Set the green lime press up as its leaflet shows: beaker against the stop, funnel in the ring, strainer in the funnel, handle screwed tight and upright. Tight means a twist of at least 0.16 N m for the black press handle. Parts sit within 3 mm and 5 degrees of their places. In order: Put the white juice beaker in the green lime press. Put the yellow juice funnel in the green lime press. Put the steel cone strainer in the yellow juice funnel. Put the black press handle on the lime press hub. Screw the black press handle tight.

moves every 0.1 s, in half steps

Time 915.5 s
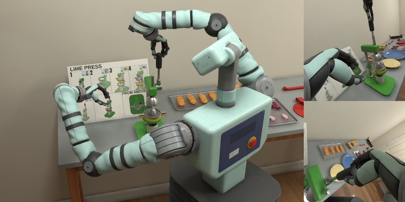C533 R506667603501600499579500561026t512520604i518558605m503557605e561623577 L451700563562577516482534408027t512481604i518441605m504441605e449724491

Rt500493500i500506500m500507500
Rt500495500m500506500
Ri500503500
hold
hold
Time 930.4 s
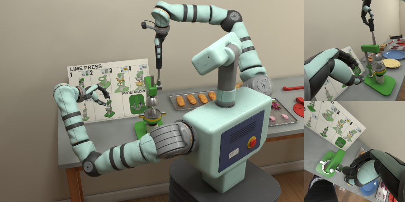C533 R506669603501589454499546589025t513520604i518557605m503558605e582628604 L450700563562577516482534408027t512481604i518441605m504441605e449724491

R512496499498594501500t500511497i500492498m501495498
R512496497498614501500t500512497
R512498497500616500500t500510498i500493499m501496499
R509498496500616500500
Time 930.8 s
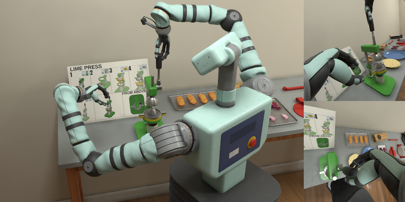C533 R507670603467589468562546563025t512520604i518557605m503559605e581627602 L451700563562577516482534408027t512481604i518441605m504441605e449724491

R507496493500618500500t501510498
R507498493498618501500t502511498i499493498m500495499
R504498492498618501500t503512497i499492497m500494498
R503498493498618501500t503514497i499491497
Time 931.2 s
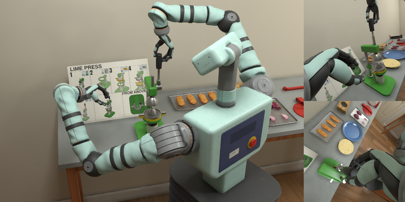C533 R507669603454589506588546490025t512520604i518557605m503559605e577629602 L451700563562577516482534408027t512481604i518441605m504441605e449724491

R500498493501618502500m500493498
R498498494501616502500e488512503
R498498497499616503500t503514497
R496498498499618503500
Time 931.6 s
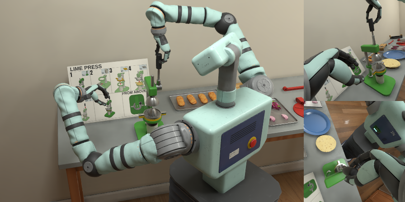C533 R507669603476589539548546425025t512521604i518557605m503559605e575631603 L451700563562577516482534408027t512481604i518441605m504441605e448724491

R496498501501618502500
R497498502501618502500
R496498505502618503500
R497498507502618503500
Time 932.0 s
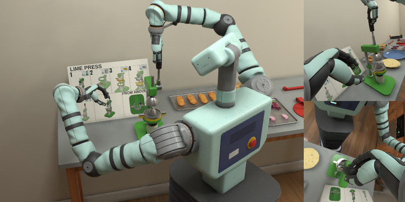C533 R507669602516588544471547416025t513522605i518558605m503560605e575633605 L450700562562577516482534408027t512481604i518441605m504441605e448724491

R497498507501616502500
R498498508501616502500
R501498509501610502500t501510497i499492498m501494498
R503498508503568501500t500503499i500497499m500498499
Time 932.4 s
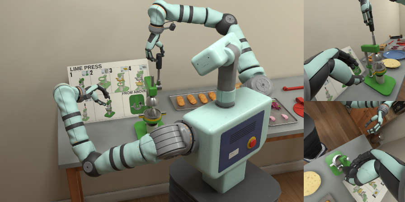C533 R506669602544589515417546468025t514522605i518558605m503559605e578633606 L450700563562577516482534408027t512481604i518441605m504441605e448724491

R505498504503524501500t500499500i500501500m500501500
Rt500499500i500501500m500502500
Rt500498500i500501500m500502500
Rt500497500i500502500m500503500
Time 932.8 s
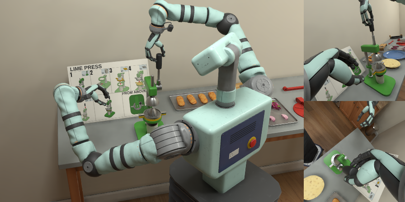C533 R507669603545589512414546477029t514520604i519561605m503562605e578632606 L451700563562577516482534408027t512481604i518441605m504441605e448724491

Rt500495500i499504500m500504500
Rt499496500m500502500
Ri499503500
Ri499500500
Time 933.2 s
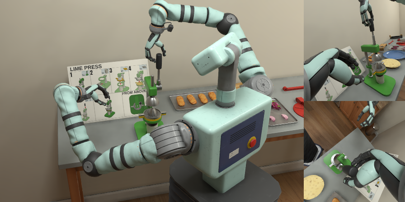C533 R507670603545589512414547477036t513515604i518564605m503564605e578632606 L451700563562577516482534408027t512481604i518441605m504441605e448724491

R504498499500492500500
R505498497500450500500i500499500
R507498493500406500500
R508498494500386500500
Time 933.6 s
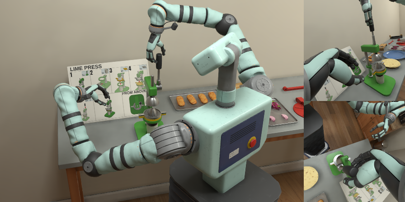C533 R507670603534588532435547440036t513515604i518564605m503564605e577633606 L451700563562577516482534408027t512481604i518441605m504441605e448724491

R511498498500382500500
R511498498500382500500
R511496498500382500500
R512496499500384500500
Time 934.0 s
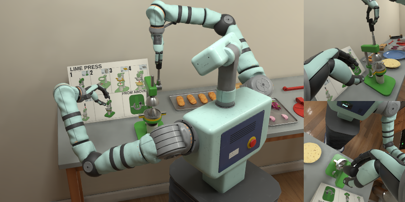C533 R507669603496589546506546412036t513515604i518564605m503564605e575633605 L451700563562577516482534408027t512481604i518441605m504441605e448724491

R511498502502384499500
R509498503502382499500
R508498504500382500500
R506498505500382500500
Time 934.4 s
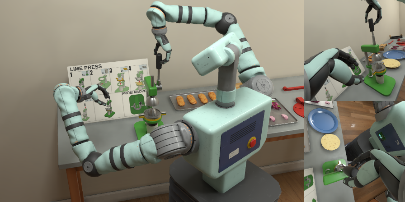C533 R507670603462588526573547450036t513515604i518564605m503564605e576631603 L451700563562577516482534408027t512481604i518441605m504441605e448724491

R506498505500382500500
R505496507500384500500
R503496508500384500500
R502498506500382500500
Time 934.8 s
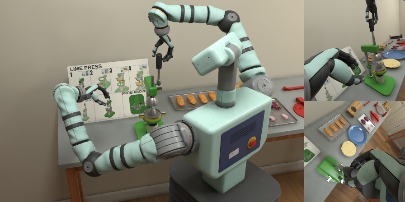C533 R507670603456589486585547525036t513515604i518564605m503564605e578628602 L451700563562577516482534408027t512481604i518441605m504441605e448724491

R501498504501382502500
R498496504501382502500
R498496504500382500500t500503500i500497500m501497500
R497498502500382500500t500505500i500495500m501495500
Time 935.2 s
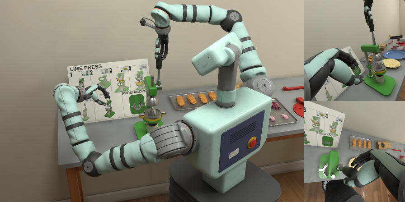C533 R507670603483589457533546582033t513516604i518562605m503563605e581628602 L451700563562577516482534408027t512481604i518441605m504441605e448724491

R497498499500392500500i500495500m500495500
R500498500501434502500t500501500i500495500m500495500
R504496499499476503500i500499500m500499500
R506496498t500506499i500497499m500499499
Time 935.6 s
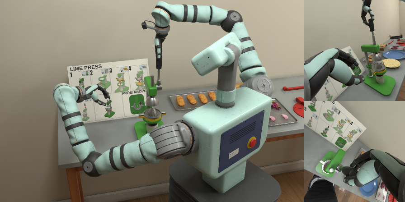C533 R506670603502589454496546588028t514518605i518559606m504558605e582629604 L450700563562577516482534408027t512481604i518441605m504441605e448724491

Rt500512497i500494498m500498498
R504498499500502500500t500514497i500492498m500497499
hold
Ri499492498m500496499
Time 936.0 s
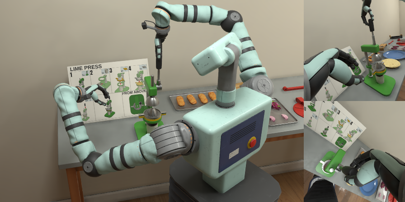C533 R506670603501589454497546589025t514521604i518558605m503559605e582629604 L451700563562577516482534408027t512481604i518441605m504441605e448724491

Rm500495499
R506498501500526500500
R510498500498574501500
R512498499498606501500t500513497i500492498
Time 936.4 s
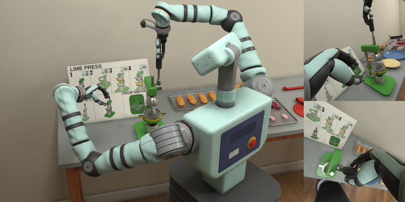C533 R507670603484589456529546584025t513520604i518557605m503558605e582628603 L451700563562577516482534408027t512481604i518441605m504441605e448724491

R511498498500616500500t500511497i500493498m501496499
R509498496500618500500t500510498i500495499m501497499
R508498494498618501500t501510498i499495499
R505498494498618501500t502512497i499494499m500496499
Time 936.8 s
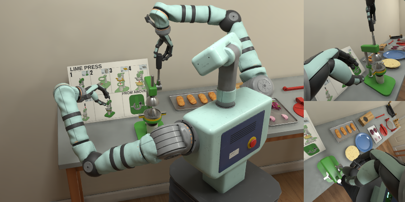C533 R507670603456589485584547529026t511520604i518557605m504559605e580628602 L451700563562577516482534408027t512481604i518441605m504441605e448724491

R505498494498618501500t503514497i499492498m500495499
R503498493500616500500m500494499
R501498494500616500500t504514497
R501498494499618503500e487512506
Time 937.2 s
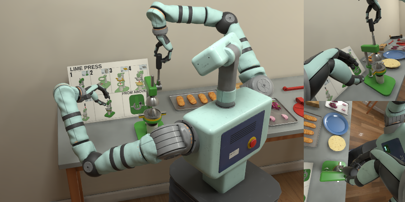C533 R507670603462589525575546453025t512521604i518557605m503559605e576630602 L451700563562577516482534408027t512481604i518441605m504441605e448724491

R499500496499618503500
R496500498499616503500
R496498501501616502500
R497500502501618502500
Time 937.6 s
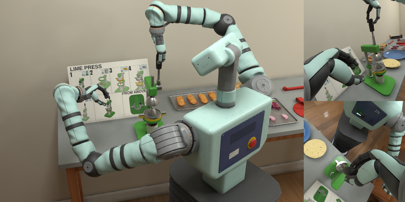C533 R507670602496589546511546412025t513521604i518558605m503559605e575632604 L451700562562577516482534408027t512481604i518441605m504441605e448724491

R495500503501618502500
R496500505501618502500
R497500507502618503500
R498500508504618502500
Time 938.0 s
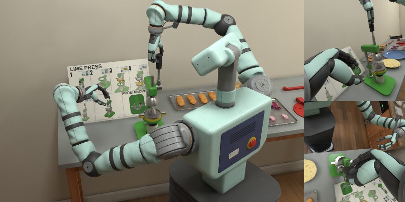C533 R506670602533589532438546437025t514521604i518558605m503559605e576634605 L451700563562577516482534408027t512481604i518441605m504441605e448724491

R501498509503618501500
R503500508501590502500t501506498i500495499m500497499
R505500507501542502500t500499500i500499500m500499500
Ri500501500m500501500
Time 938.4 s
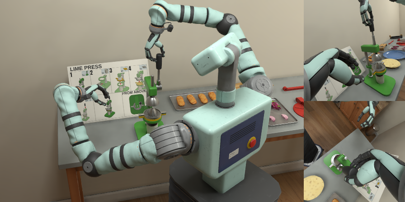C533 R506670603545589511414546477027t514520604i518559605m503559605e578633606 L451700563562577516482534408027t512481604i518441605m504441605e448724491

Rt500499500i500501500m500502500
R506498501500500500500t500498500i499502500m500503500
Rt500497500i499502500m500503500
Rt500496500i499503500m500503500
Ri500503500
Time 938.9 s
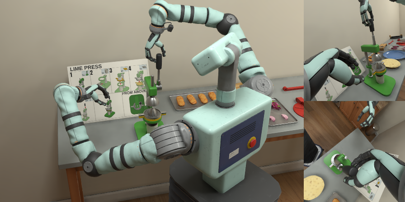C533 R507670603545589511414546477034t514517604i518563605m503563605e578633606 L451700563562577516482534408027t512481604i518441605m504441605e448724491

hold
hold
R503498498500472500500i500499500
R507498495500426500500t499499500
R508498494500394500500
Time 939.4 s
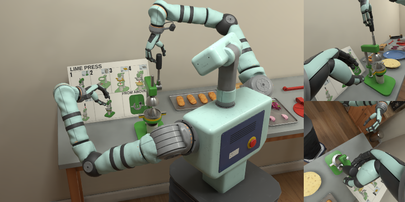C533 R507670603540589523423546455036t513515604i518564605m503564605e577633606 L451700563562577516482534408027t512481604i518441605m504441605e448724491

R509498496500384500500
R509498496500382500500
R511498498501382502500
R512496499501384502500
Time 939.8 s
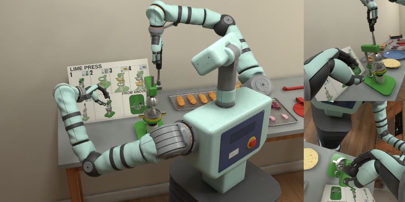C533 R507670603507589546486546412036t513515604i518564605m503564605e575634605 L451700563562577516482534408027t512481604i518441605m504441605e448724491

R511496502500384500500
R509498503502382499500
R509498503502382499500
R508498504500382500500
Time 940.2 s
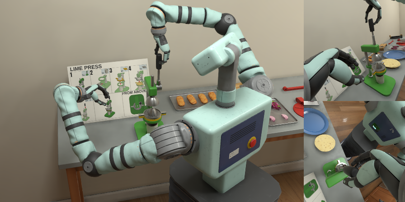C533 R507670603469588535560547435036t513515604i518563605m503564605e576631603 L451700563562577516482534408027t512481604i518441605m504441605e448724491

R506498505500382500500
R505496507500382500500
R505498507500382500500
R502498506500382500500
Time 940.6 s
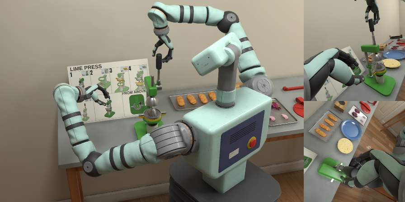C533 R507670603454589497588546506036t513515604i518563605m503564605e578629602 L451700563562577516482534408027t512481604i518441605m504441605e448724491

R499496506500384500500
R499496506501384502500
R499498503501382502500
R498498501500382500500t500505500i500495500m501495500
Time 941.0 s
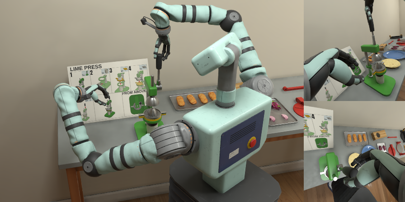C533 R507670603474589462550546573036t513515604i518563605m503564605e581628602 L451700563562577516482534408027t512481604i518441605m504441605e448724491

R497498499500382500500
R498498501500410500500t500505500i500495500m500495500
R503496501498458501500t500504500i500495500m500495500
R504496499499490503500t500504499i500497499m500499499
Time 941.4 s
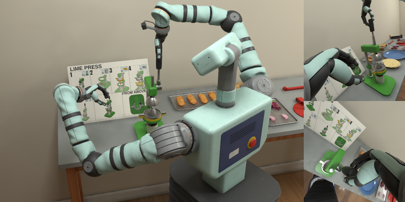C533 R506670603502588453497547588028t513518605i518559606m503558605e581629604 L451700563562577516482534408027t512481604i518441605m504441605e448724491

Rt500509498i500494498m500499499
Rt500514497i500492498m500497499
Rt500513497m500497499
Rt500514497i499491498m500495499
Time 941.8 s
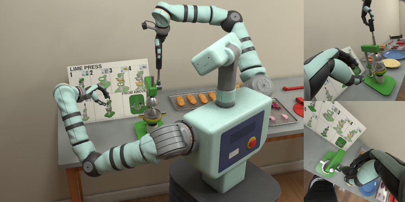C533 R506670603501589454497546589025t514520604i518558605m503558605e582629604 L451700563562577516482534408027t512481604i518441605m504441605e448724491

R506498501500528500500
R509498499500574500500i499490498
R511498498498606501500t500514496
R511498498498616501500
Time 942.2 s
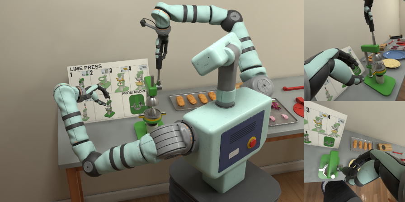C533 R507670604475589461547546575025t512520604i518557605m503558605e581628603 L451700563562577516482534408027t512481604i518441605m504441605e448724491

R511498495497618499500
R508498494498618501500
R507498493500616500500
R504498492498616501500
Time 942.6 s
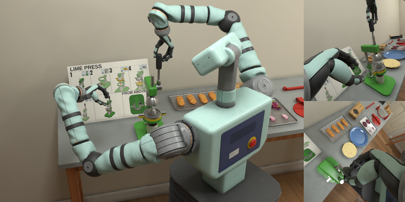C533 R507670603454589495588546511025t511520604i518557606m503559605e579628602 L451700563562577516482534408027t512481604i518441605m504441605e448724491

R503498493498618501500
R501498494499618503500
R498498494501618502500t503514496e489512505
R497498495499618503500
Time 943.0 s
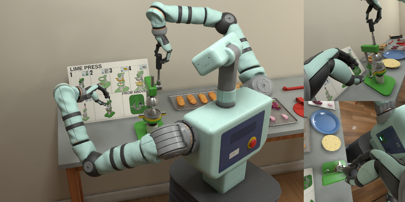C533 R507670603468589533563546437025t511521604i518557606m503559605e576631602 L451700563562577516482534408027t512481604i518441605m504441605e448724491

R496498498499616503500
R496498501501616502500
R496498501502618503500
R495498503502618503500
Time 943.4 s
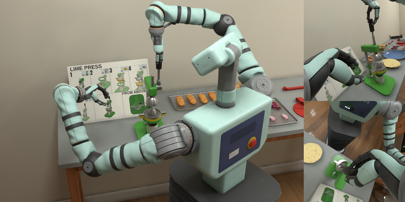C533 R507670602506589546491546412025t512521604i518557606m503559605e575633604 L450700562562577516482534408027t512481604i518441605m504441605e448724491

R496498505501618502500
R497498507503618501500
R498498508504616502500
R500498510504618502500
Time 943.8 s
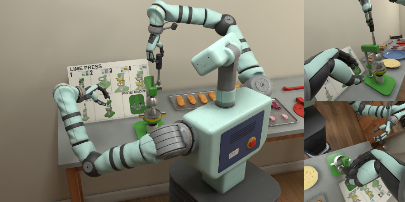C533 R506670602540589524425546452025t513521604i518557606m503559605e576634606 L450700563562577516482534408027t512481604i518441605m504441605e448724491

R502498511503592501500t501507499i500495499m500497499
R505498507503544501500t499500500i500499500m499500500
Rt499499500i500501500m500501500
Rt500498500i500501500m500502500
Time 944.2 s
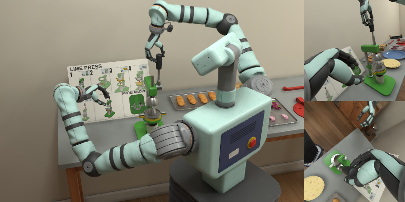C533 R506670602545589511414546478028t513519604i518560606m503560605e578633606 L451700563562577516482534408027t512481604i518441605m504441605e448724491

Rt500498500i499501500m500503500
Rt500497500i499502500m500503500
Ri499503500
hold
Ri500502499
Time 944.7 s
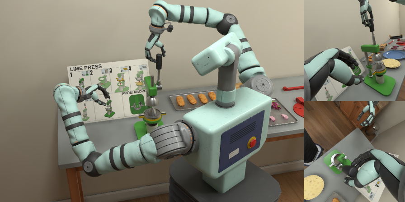C533 R506670603545588512414547477034t512517604i517563606m503563605e578633606 L451700563562577516482534408027t512481604i518441605m504441605e448724491

R504498499i500501499
hold
Rt500499500
hold
Rt500499500
hold
R506498498500474500500
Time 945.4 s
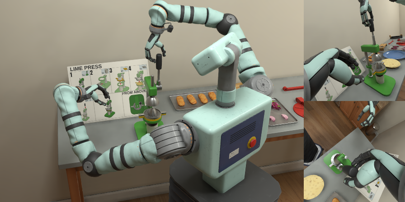C533 R507670603545588513415547475036t512516604i517564605m503563605e578633606 L451700563562577516482534408027t512481604i518441605m504441605e448724491

R507498495500430500500
R508498494500400500500i500499500
R508498494500390500500
R509496496500390500500
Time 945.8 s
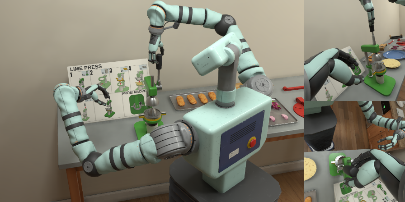C533 R507670603524588540455547424035t512516604i517564605m503563605e576634606 L451700563562577516482534408027t512481604i518441605m504441605e448724491

R511496498499390498500
R512498499499388498500
R510498500500388500500
R510498500500390500500
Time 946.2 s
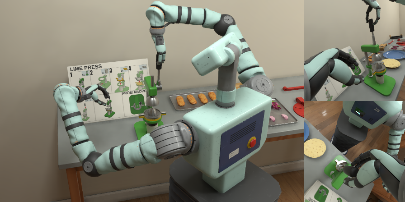C533 R507670603486589544527546416035t512516604i517563605m503563605e575633605 L451700563562577516482534408027t512481604i518441605m504441605e448724491

R509498503500390500500
R508498504500390500500
R506496505500388500500
R506498505500388500500
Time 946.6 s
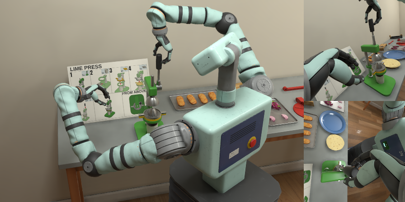C533 R507670603458589518581546465035t512516604i517563605m503563605e576631603 L451700563562577516482534408027t512481604i518441605m504441605e448724491

R505496507501390502500
R505496507501390502500
R502498506500388500500
R501498504500388500500
